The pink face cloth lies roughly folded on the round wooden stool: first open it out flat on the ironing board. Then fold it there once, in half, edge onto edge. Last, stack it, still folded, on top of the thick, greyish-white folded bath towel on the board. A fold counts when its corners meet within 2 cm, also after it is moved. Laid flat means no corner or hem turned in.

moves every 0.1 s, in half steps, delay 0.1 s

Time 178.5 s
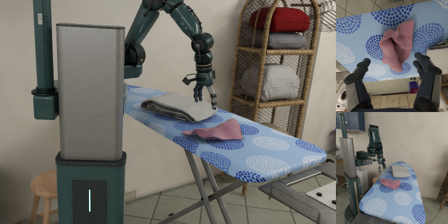C517 R539581563516598512446499584089t500448622i510551623m490551623e488488570

R494502492499486496500
R496500498499496498500
hold
hold
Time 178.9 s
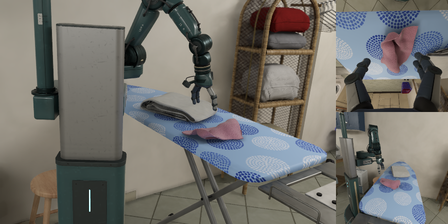C517 R539581562517598512441500581089t500448622i510551623m490551623e488488570

hold
R504502502501510502500t500505500i500496500m500497500
R511504504501520504500t500513500i500488500m500489500
R519506508502532506500i500488500m500489500
R529508511505544509500i500488500m500489500
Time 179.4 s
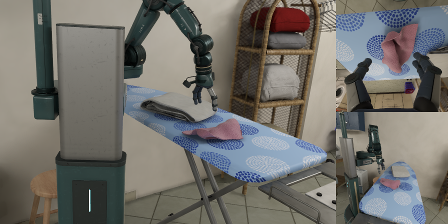C517 R540582562516598511447499585080t500453623i510547623m490548624e489489570

R534510512504554512500t500504500i500488500m500489500
R538510513503562510500t500503500i500488500m500489500
R538512516503564510500t500505500i500489500m500488500
R537512515503564510500t500507500i500495500m500495500
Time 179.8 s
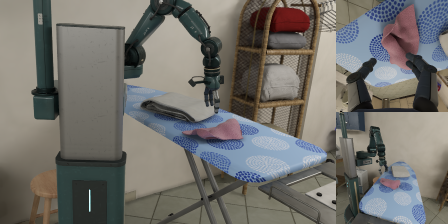C517 R549584565512599508491493599055t500462623i510530623m490532624e498494571

R538512513503564510500t500508500i500496500m500495500
R538512513500564510500t500507500i500499500m500499500
R538510513499564508500t500508498i500492498m500491498
R538510513500566507500t500503500i500498500m500497500
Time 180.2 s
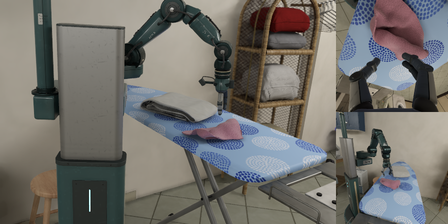C517 R556587568507600505533493594043t500469623i510526623m490527624e505499572

R538512513500566507500t500507499i500495499m500495499
R538514513498564507500t500516496i500490498m500489497
R539522515498564507500t500501500i500502500m500501500
R539536515498562507500i500505501
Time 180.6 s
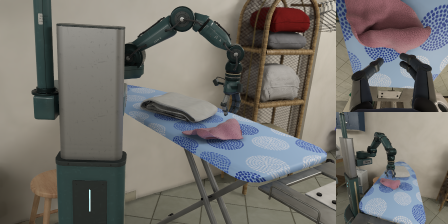C517 R567590571502600501578498563022t500482620i510518622m490518622e515509574

R538558513496552505500m500507502
R531572511498540504500t500496501
R520564507498526501500
R511548504500514500500
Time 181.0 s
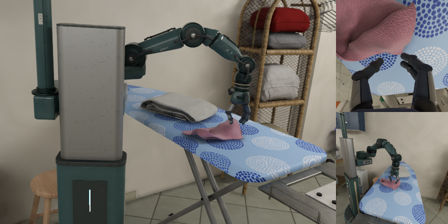C517 R574604574497600500595503531035t500475622i510524623m490524623e524523574

R502538503500508500500
R500534500
R500530500
R500526500
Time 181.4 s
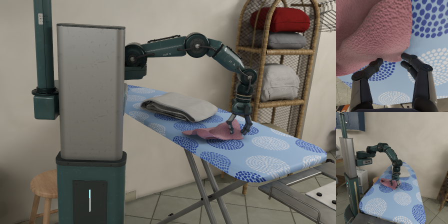C517 R576612574496600499596504526035t500475622i510524623m490524623e527529574

R498516501
hold
hold
hold
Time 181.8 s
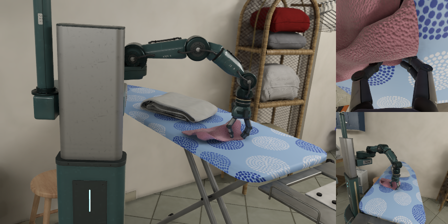C517 R576615574497600499596503526035t500474622i510524623m490523623e527531574

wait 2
R496504501t500504500i500497500m500497500
R494504499t500505500i500496500m500496500
R493504500t500505500i500496500
R493504500t500505500i500496500m500496500
R493502500t500505500i500496500m500496500
R493502500t500505500i500496500
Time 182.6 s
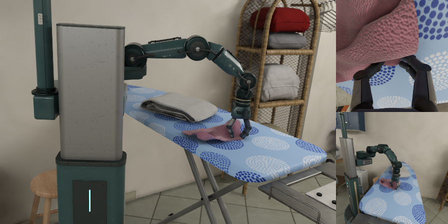C517 R576615574497600499596503526028t500478622i510521623m490521623e527530574

R493504500t500505500i500495500m500496501
Rt500505500i500495500
R493502500t500506500i500495500m500496501
R492504499t500506500i500495500m500495500
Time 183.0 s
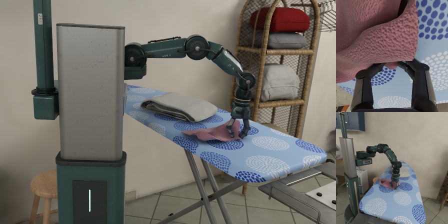C517 R575615574497600499596503526021t500482623i510518623m490517623e526530574

Rt500506500i500494500m500495500
R494504499t500507500i500494500m500495500
Rt500502499i500494499m500495500
R496502501500502500500i500493499m500495500
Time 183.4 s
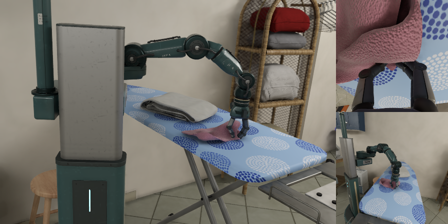C517 R574615574497600499596503526012t500487623i510514624m490513623e526529574

R499488498500506500500i500493499m500494500
R504470495498510501500m500494500
R508450491500516503500i500494500m500494500
R511434489501520502500i500495500m500494500
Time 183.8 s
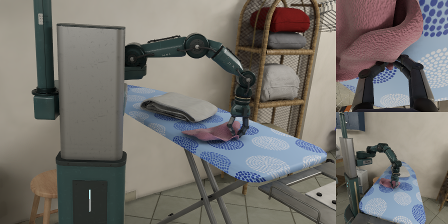C517 R575610573496600499598504521006t500487622i510508623m490507624e526527573

R511428489500522500500i500495500m500494500
R513428487500522500500i500494499m500494499
R513428485501524502500i500494499
R513430480501528502500t500513494i500490495m500489494
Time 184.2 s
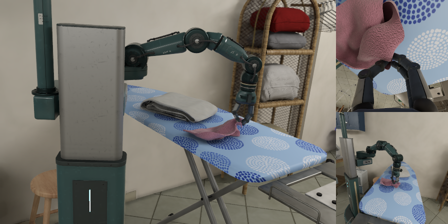C517 R579595570496600500600504504002t500486623i510504624m490502624e526522570

R509432473500530500500t500525487i500482490m500481489
R507434467502532499500t500533479i500476484m500475483
R505440464502534499500
R502450460502536499500
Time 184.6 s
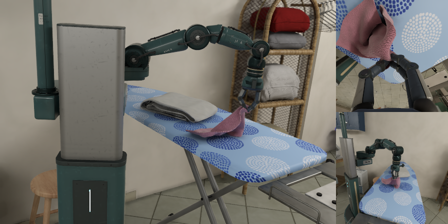C517 R581582565496600502599504483000t500488622i510501623m490501623e526519566

R495476454501536502500
R487504447501534504500
R482526443502532506500
R479538443502532506500
